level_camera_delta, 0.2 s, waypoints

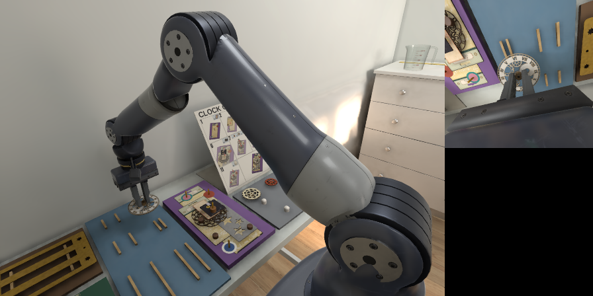R -263 455 582, 0 100 0, -77 -1 -64, 15. Base. Camera 537, -3 46 89, 100 7 0

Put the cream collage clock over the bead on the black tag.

R555499500500500500485 B500500500
